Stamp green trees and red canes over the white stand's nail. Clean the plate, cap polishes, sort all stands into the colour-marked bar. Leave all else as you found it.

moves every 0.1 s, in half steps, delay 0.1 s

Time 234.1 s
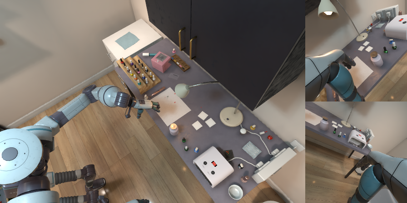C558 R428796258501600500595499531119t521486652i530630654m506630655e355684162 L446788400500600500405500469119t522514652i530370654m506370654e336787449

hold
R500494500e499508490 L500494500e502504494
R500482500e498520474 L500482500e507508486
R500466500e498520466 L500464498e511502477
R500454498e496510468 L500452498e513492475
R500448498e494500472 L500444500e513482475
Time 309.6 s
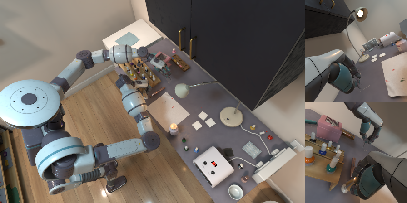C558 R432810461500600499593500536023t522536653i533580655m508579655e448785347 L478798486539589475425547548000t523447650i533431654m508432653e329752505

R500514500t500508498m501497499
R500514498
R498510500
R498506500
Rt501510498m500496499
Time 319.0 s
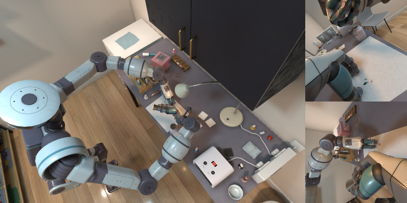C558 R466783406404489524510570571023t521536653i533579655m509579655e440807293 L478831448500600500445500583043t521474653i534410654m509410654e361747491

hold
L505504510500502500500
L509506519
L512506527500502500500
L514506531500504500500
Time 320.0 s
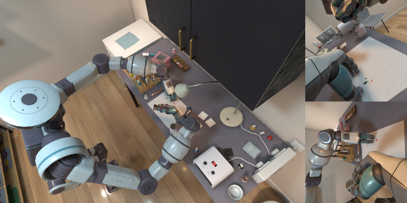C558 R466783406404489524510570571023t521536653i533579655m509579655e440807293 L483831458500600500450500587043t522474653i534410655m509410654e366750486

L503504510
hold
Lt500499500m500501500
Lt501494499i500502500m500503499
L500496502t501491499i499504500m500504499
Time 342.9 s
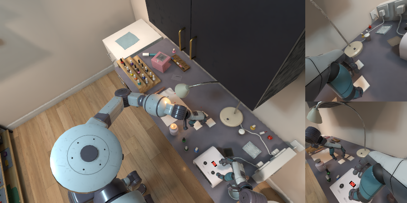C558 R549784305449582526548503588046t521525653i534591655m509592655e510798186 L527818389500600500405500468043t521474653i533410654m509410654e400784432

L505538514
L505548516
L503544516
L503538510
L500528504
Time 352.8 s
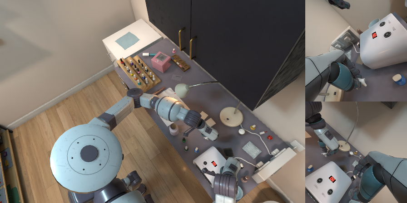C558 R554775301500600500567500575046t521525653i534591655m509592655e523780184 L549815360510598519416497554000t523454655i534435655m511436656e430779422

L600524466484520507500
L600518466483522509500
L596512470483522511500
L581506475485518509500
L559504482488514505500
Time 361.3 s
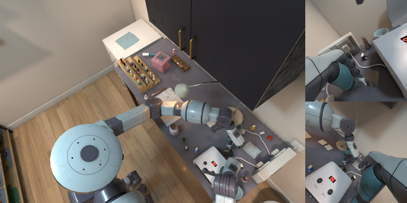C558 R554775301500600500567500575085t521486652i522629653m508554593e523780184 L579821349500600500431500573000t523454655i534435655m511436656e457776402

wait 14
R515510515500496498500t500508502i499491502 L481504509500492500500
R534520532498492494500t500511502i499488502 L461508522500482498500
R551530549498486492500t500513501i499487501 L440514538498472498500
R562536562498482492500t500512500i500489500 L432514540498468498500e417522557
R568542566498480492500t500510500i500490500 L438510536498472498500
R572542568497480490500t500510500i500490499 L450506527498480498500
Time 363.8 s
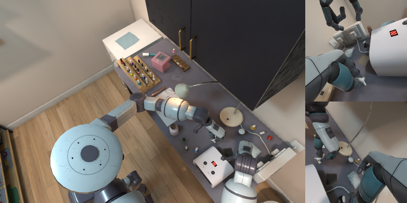C558 R586793329513599497542498591033t523520642i524593638m508554593e532787213 L551824366503600499407503535000t523453655i534435655m511436656e420786424

R572544568497480490500t500506494i501490499 L423498553498460500500e412504531
R574544568499478488500t500508498i501495500 L433496554498460500500
R574544568499478488500t500510500i501495500 L441494554498462502500
R572544568499480488500i500495500 L451492553500462504500
R574542568499480488500t500502500i500496500 L463492552500460504500
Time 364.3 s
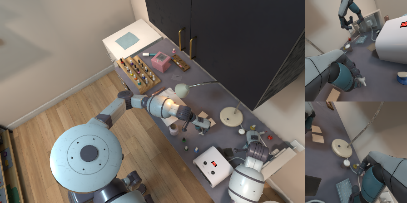C558 R605804347522598497523498597016t524532634i526583636m508554593e536786232 L532822380504600498400504500000t522453655i534435655m511435656e400787430

R574542568497480488500t500500499 L479492551502462506500
R572542566497480488500t500501500 L493496549502464506500
R570542566499480488500t500503500 L502516534502472504500
R570542562499482490500t500500499i500498499 L503540520502484504500e504512494
R555532553500484492500t500503498i501495498m500500497 L502548508502494502500e500512494
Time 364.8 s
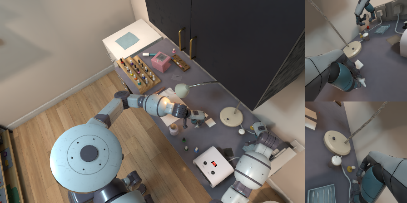C558 R625815365530595499505499600012t524535634i526580636m508554593e539780257 L528824392501600499405500470000t521453654i534435655m511435656e398789429

R540522538500488492500t500502500i500500499m500501500 L502538504
R521510519t500502500i500499500m500500499 L500522498
R508502505t500500501i500502501m500500502
hold
L500500500
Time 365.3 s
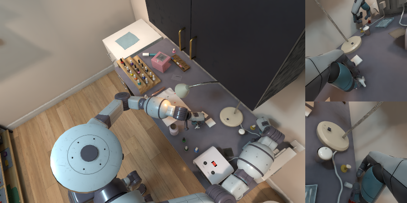C558 R632819372534594501498500600009t524537633i526578635m508554592e539776266 L529830392500600500405500469000t521453654i534435655m511435656e398791429

hold
hold
R502500500
L500500502
R502500502
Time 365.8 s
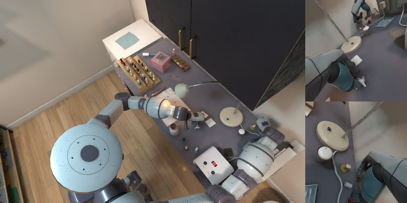C558 R633819372534594501498500600010t524536633i526579635m508554593e539776265 L529830392500600500405500469000t521453654i534435655m511435656e398791429

hold
hold
hold
R508516502 Lt503468486i496512494m496515491
R518534503 Lt502487494i499498499m498501496
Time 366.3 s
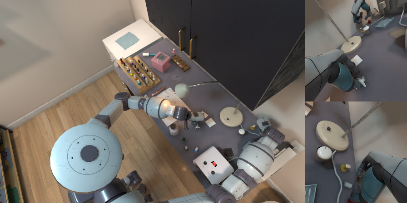C558 R633820372534594501498500600010t524536633i526579635m508554593e539776267 L529830393500600500405500469000t521453654i534435655m511435656e398790429

R522546505 Lt500509498i500484500m499486497
R522546505500502500500 Lt500518500i500480500m498481499
R516538505 Lt500521500i500482500m498480500
R512528501 Lt500512501i500491500m499489501
R508522500 Lt500503500i500498500m500497500
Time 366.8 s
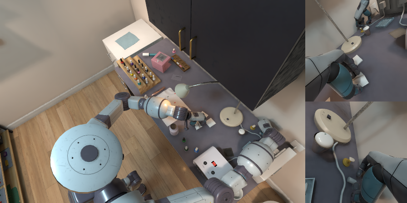C558 R638830373534594501499500600010t524536633i526579635m508554593e538774275 L529830393500600500405500469038t521471653i534413654m509412654e398791429

R508522500 Lm500501500
R506514500
R502506500i499501501 Lm500501500
hold
Rt500504500i500498501
Rt500505500i500496501
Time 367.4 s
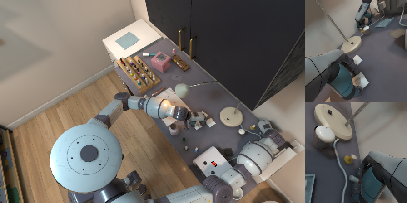C558 R639833373534594501499499600009t524537633i526578634m508554593e538774276 L529830393500600500405500469036t521471653i533414654m509414654e398791429

Rt500505500
Rt500503500i501496501
Rt500503500i501496501
Rt500499500i500501501
Rt500500499i500500499m500500499
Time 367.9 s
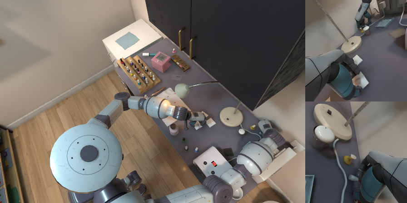C558 R639832373534594501499499600002t524542634i527574635m508554593e538774276 L529830393500600500405500469036t521471653i533414654m509414654e397791429

Rt500502498i500498499m500499496
hold
Ri500497500m500500496
Rm500500496
Rm500500496
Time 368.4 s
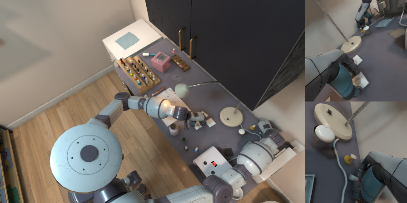C558 R639833373534594501499499600001t524542632i527573634m509554588e538774276 L529830393500600500405500469036t521471653i533414654m509414654e397791429

Rt500502500m500500496
Rm500500496
R500502498i500497500 L500498500t500501500i500499500m500499500
R496486498t500503499m500501497 L500480500
R490468499 L500460498498498498500
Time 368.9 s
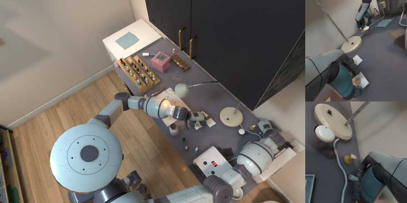C558 R639832373534594501499500600001t524542633i527572635m509554582e538774275 L529829393500600500405500469038t521471653i533413654m509413654e398790429

R482450501i501497499 L500448496493498490500
R474444500500502502500 L496450492487498485500t500499500
R456444501502510504500t501503499 L496458492481496479500
R438450500506518508500m500500501e500530436 L495466490478496473500i500501500m500501500e448508503
R418462499509524511500 L497468490476494471500t500497500
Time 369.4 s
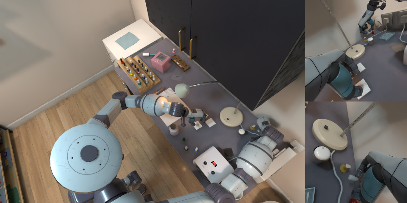C558 R629819373532595500506498600001t524542633i527572635m509555581e539779264 L529817390516598488407510465037t521471653i533413654m509413654e390790430

R408464500511528515500i500496498 L497466488476494471500t500498500
R400468500511530517500 L497466488476496471500
R400466500511530517500t500504499m500500499 L499464488476496471500t500496499i500502500m500502500
R400468500511530515500 L501462490476494471500t500499500
R402468500511530515500 L503460490476494471500t500497500i500501500
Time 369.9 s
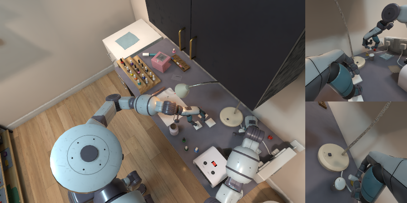C558 R606810373521598503530490595001t524542633i527572635m509555581e535788252 L529808387537588471412524458032t522467653i533415654m509415654e380794429

R402468500511530517500 L505458490476494473500t500501500i500501500
R402468500511530517500 L505460490476496473500t500499500m500501500e475524482
R400468500511530517500 L505468492481496477500t500496499i500503499m500503499
R400468500511532515500 L504476496485496483500t499500500i500502500m500502500
R400468500509532515500 L504478496487498485500t500498500i500501500
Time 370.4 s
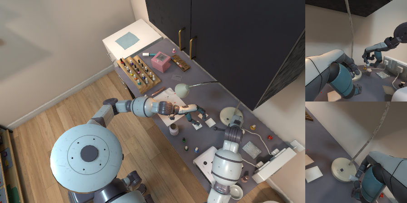C558 R579802373509599511556486582000t524543633i527572635m509555581e528799247 L531797384556571457420533449027t522465653i533417654m509417654e373800424

R400468500509530515500 L504476498485498485500t500502501i500499501
R402468500509530515500 L506470496483496481500i500500501
R408472500509528515500 L510464493481496477500
R422476501507522514500 L510470493481496481500i500501500
R444482501505518510500 L506478498485496485500
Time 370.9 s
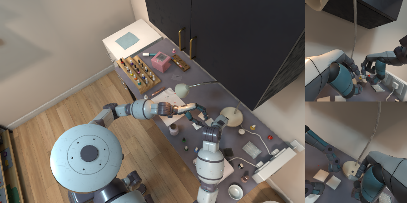C558 R552793373500598521578487561000t524543633i527572635m509555581e518810252 L534787382568552449428537441028t521466654i533417655m509418654e371809417

R470492502 L504488500491498491500
hold
Rt501503499
R500500500t500502500i500498499m500500502
Rm500500503
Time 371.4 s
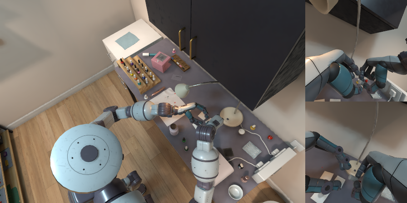C558 R548792374499598522581488558001t524542634i527572635m509555581e516811254 L534786382571547447430537439028t521467654i533418655m509418654e371811414

Rt500502499m500500503
Rm500500502
R498500500
hold
hold
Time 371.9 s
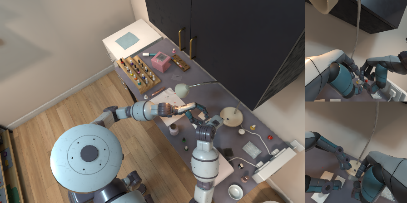C558 R548792374499598522581488558001t524542634i527572635m509555584e516811254 L534786382571547447430537439028t521467654i533418655m509418654e371811414

hold
L508508494500494496500
L517514487499490490500t500499500
L521518481499490490500
L521514483500492494500t500498500i500501500m500501501
L521514485500496496500m500502501
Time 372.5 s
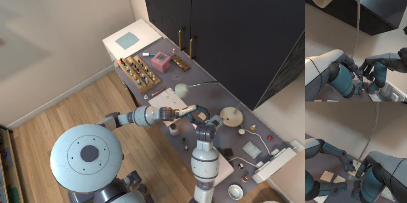C558 R548792374499598522581489558001t524542634i527572635m509555584e516811254 L538788379576543452436541435027t521465654i533418655m509418655e375821402

L519512489m500501500
L512508493
hold
hold
Lt500498500i500503500m500502500
Lt500494500i500506500m500505500
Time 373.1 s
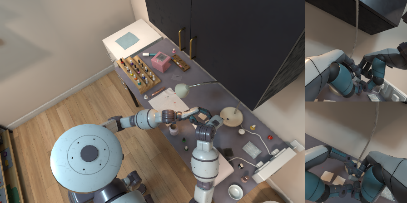C558 R548792374499598522581488558001t524542634i527572635m509555584e516811254 L541790377577542452437541435025t521464654i533419655m509419655e377823399

Li500506500m500505500
Lt500494500i500506500m500505500
Lt500494500i500506500m500505500
Lt500494500i500506500m500505500
Lt500494500i500507500m500505500
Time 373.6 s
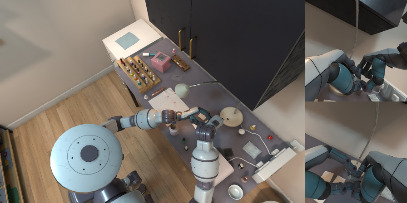C558 R548792374498598522581489558001t524542633i527572635m509555584e516811254 L541790377577542452437541435009t521457654i534428655m509427655e377823399

Lt501498499i500502499m500502499
Lt501494498i499503499m500502499
Lt502489496i499504498m500504498
hold
Li499505498
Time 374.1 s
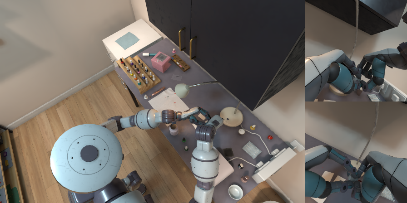C558 R548792374498598522581489558001t524542633i527572635m509555584e516811254 L541790377577542452437541435005t521455653i534431655m509428655e377823399

hold
hold
Rt500501500i500499500
Rt500501500i500499500
Rt500499500i500501500
hold
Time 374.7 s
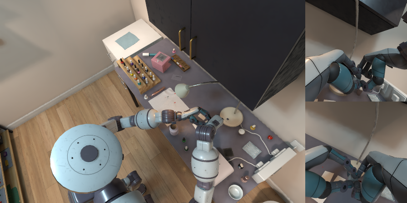C558 R548792374498598522581489558001t524542633i527572636m509555584e516811254 L541790377577542452437541435004t521454653i534431655m509428655e377823399

Rt500498500i500501500
Ri500502500
Rt500494501i499505500
Rt501491501i499507499m500500504
Rt501491501i499505500m500499506
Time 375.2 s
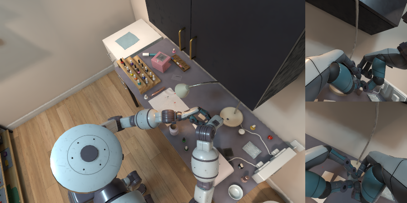C558 R548792374498598522581489558006t523539633i526577636m509555584e516811254 L541790377577542452437541435004t521454653i534431655m509428655e377823400

Rt502493500m500500506 Lm499505498
R500492498t502494500i500502500m500500504 Lt503489497i499505498m499506497
R500476496m500500503
R502462492t502497500i500503500e516482505 Lt501491498m500505498
R500456492m500500501e518478507 Lt499491497i499506498m500505498
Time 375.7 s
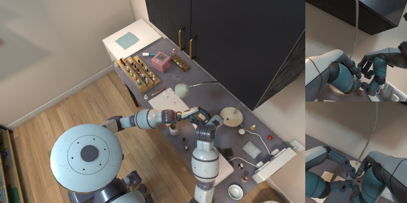C558 R548789373499598522581488558018t524529633i526582635m509554592e518809255 L541790377577542452437541435003t523453653i534431655m509429654e377823400

R502466492t500503500 Lt499492498i499505499
Rt499504500
R500498500
Rt499502500
hold
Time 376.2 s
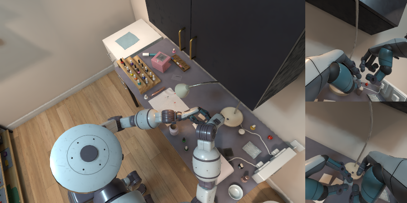C558 R548783372499598522581488558016t524532633i526584635m509554593e520807255 L541790377577542452437541435003t522454653i534432655m509429654e377823399

R508494496500500502500
R517486489500502504500
R523482485
R521482485500502502500
R511490491
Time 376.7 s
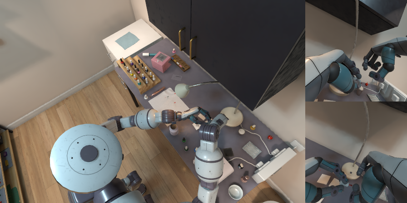C558 R551781369497598522582490557016t524533633i526584635m509554593e521806255 L541790377577542452437541435003t522454653i534432655m509429654e377823399

R496502502502500498500
R483514511500498496500
R475520518
R479518515
hold
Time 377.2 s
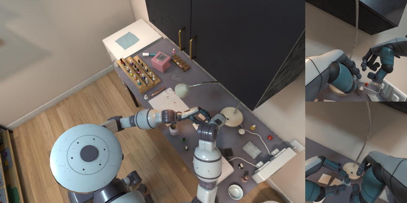C558 R548783372498598522581489557016t524533633i526584635m509554593e520807256 L541790377577542452437541435003t522454653i534432655m509429654e377823399

hold
hold
hold
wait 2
R502502500
hold
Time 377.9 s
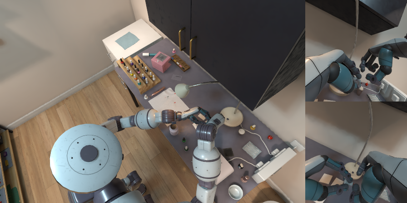C558 R548783372498598522581489557016t524533633i526584635m509554593e519808256 L541790377577542452437541435003t522454653i534432655m509429654e377823399

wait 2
Rt500499501i499502502
Rt500493509i497511512 Lt499492497i499504498
Rt501480518i496528518
Rt502463517i497536514
Rt500467510i499530504
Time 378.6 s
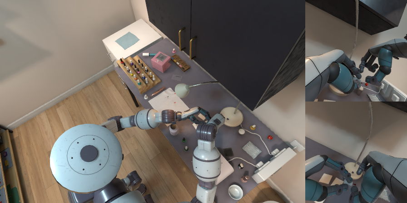C558 R548783372498598522581489557041t525519648i522605652m509554593e519808256 L541790377577542452437541435003t521454653i534432654m509429654e377823399

Rt497475501i500514500
Ri500507499
Rt497495498
Rt499498499
R510502499498496498500t499506501i500498501 L497500512502502502500
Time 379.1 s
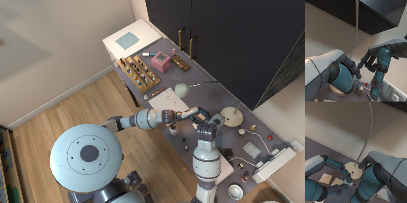C558 R548783372498598522581489557083t522487652i521628653m509554593e519808256 L541790377577542452437541435003t521454653i534432654m509429654e377823399

R528510498498490494500t500510501i500495501 L490502531506504508500
R554518497495484490500t500513501i500492501 L481502555511506511500e473430588
R576526493491478489500t500512500i500491500 L475506576515508515500e463398612
R588530493491474487500t500511500i500491500 L470506592519510519500e457374621
R594530492491472487500t500511500i500491500 L468506598521512521500t499490497
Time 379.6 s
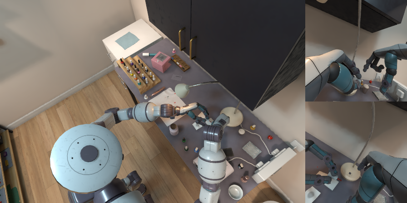C558 R561788370503599516572487568063t522502653i521617654m509554593e524803249 L536791390571553453430541441003t521454653i534432654m509429654e370804421

R596534490491470487500t500511500i500490500 L466506598521512523500t499489497i499505499m500506498
R598532490491470485500t500511500i500489500 L466504600519512523500m500506497
R598532490491470485500t500511500i500489500 L466506600519512521500
R598532490491472485500t500510500i500489500 L466506602521510521500m499507497
R598532490491472485500i500489500 L466506600521510521500t499491497i499503498m499506497
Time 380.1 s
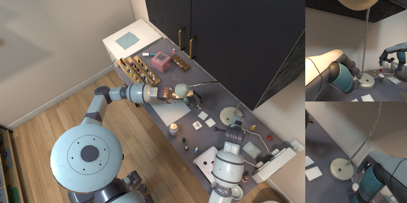C558 R584796368511599508552487585040t522517653i521602654m509554593e530797245 L528794413556571458419538455003t521454653i534433655m509429654e363776439

R596534490491470485500t500501500i500496500 L468504598519512521500t500489496i498504498
R596532490493470484500t501511498i502487498m500500497 L468506598519512521500t500492498i499502499m500505498
R596532492493470484500t499500500i500498500m500500501 L468506596521512523500i499503499m500506498
R596534492491470485500t500501500i500498500m500500501 L470506596521510523500t500490497i499504498
R596532492491472485500t499496501i499504501 L470506596521510521500t500489496i499505498m500507497e513472509
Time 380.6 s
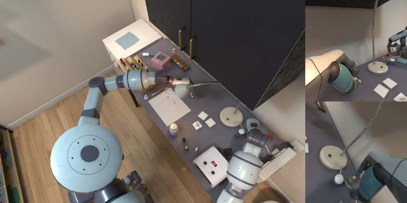C558 R612805365524597504523491597024t522527653i522589654m509554592e537786247 L518796443536588469408528472003t520454653i534432654m509428655e361759445

R596532490491472485500 L470508596521510521500t500490497i499504499
R592532490491472483500 L468508596521510521500t500489497i499505499
R580530491491476485500 L470510594521510521500
R562522494493480488500 L470508596521510521500
R540512496496488492500 L470508594521510521500t500489496
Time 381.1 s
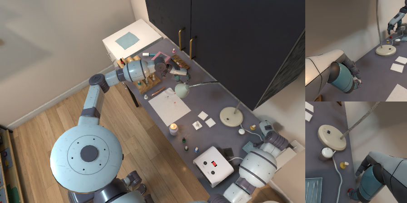C558 R634813363535594502500498600028t521525653i522591655m509554593e540778256 L510799466519597483403516483003t520453653i534432655m509428655e365755446

R516504499 L470506592521510521500e530482506
L473506580519510519500e528482506
L478504563515506515500e524486505
L486506539509504509500
L495500518504502504500
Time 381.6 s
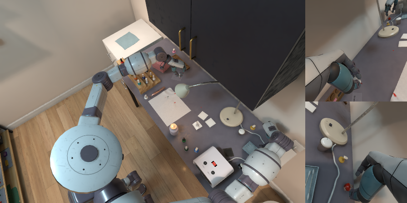C558 R639814362538593502495500600028t521525653i522591655m509554593e541775260 L502801490501600499400501494002t520454653i534433655m509428655e372751447

R500502500 Lt500491497i499503498
Lt500493498i499503499m499506497
hold
Lt500492498
R500502500 Li499503499m500505498
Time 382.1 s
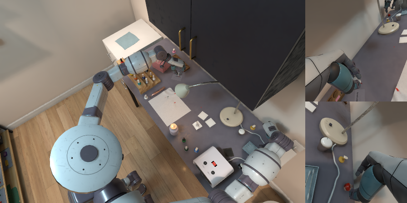C558 R639814362538593502495500600028t521525653i522591655m509554593e541775260 L502801491500600500400500494003t521454653i534432655m509429654e373751447

R506514500
R512530501
R514540501
R514542503t500501500
R514536501i500499500
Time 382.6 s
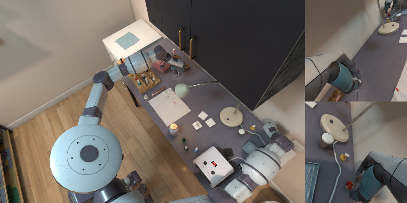C558 R641819362537593502495500600028t521525653i522591655m509554593e541775262 L502801491500600500400500494003t520454653i534432655m509429654e373751447

R510528501t500502500i500498500
R508522502t500503500i500497500
R508522502t501507499i501494499m500500497
R506514500t500501500i500499500m500501500
Rt500498500i500501500m500500501
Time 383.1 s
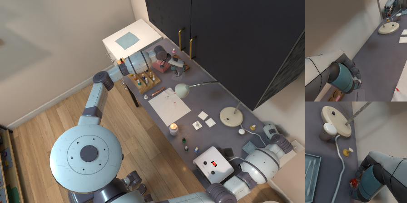C558 R644828363537593502495500600020t522530653i522587654m509554591e540774268 L502801491500600500400500494003t520454653i534432655m509429654e373751447

hold
Rt500502500i500497500
Rt500504500
Rt500505500i500496500
Rt500504500i501496500
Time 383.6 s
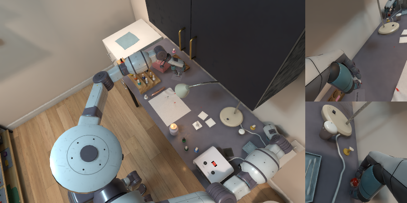C558 R644827363538593502495500600020t522530653i522586655m509554593e540774267 L502801491500600500400500494003t520454653i534432655m509429654e373751447

Rt500503500i501496500
Rt500503500i501496500
Rt500504500i500496500
Ri500496500
Rt500499500i500501500
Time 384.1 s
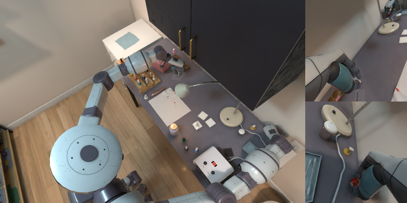C558 R644828363538593502495500600012t522535653i523581655m509554593e540774267 L502801491500600500400500494003t520454653i534432655m509429654e373751447

Rt500503499i500497499m500500499
Rt500508498i501492498m500500496
Rt500511497i501489497
Rt501510498m500500496
Rt501511498m500500496
Rm500500496
